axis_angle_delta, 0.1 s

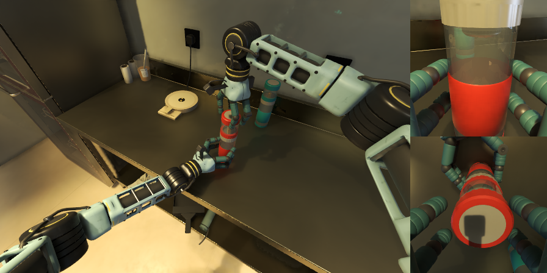R 564 -129 224, 0 0 -100, 96 29 0, 57, tips 18 -37 131, 19 36 131, -19 37 131, -19 -36 131. L 566 -123 72, 56 -83 0, -83 -56 0, 50, tips 18 34 131, 19 -32 130, -19 -32 130, -19 34 130. Base. Camera 134 -8 590, 69 -6 -72, -9 -100 0

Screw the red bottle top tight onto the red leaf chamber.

right position: 0.0 0.0 0.0; rotation: -0.01 0.77 -0.64 0.1; gripper: 5.0; thumb: 0.0 0.5 0.0; index: 0.0 -0.5 0.0; middle: 0.0 -0.1 0.0; ring: 0.0 0.5 0.0
left position: 0.1 0.1 -0.2; rotation: 0.97 -0.22 0.12 0.4; gripper: 3.5; thumb: 0.1 -2.9 -0.8; index: 0.1 4.3 -2.1; middle: 0.1 4.4 -2.1; ring: 0.1 -4.4 -2.0
base: 0.0 0.0 0.0
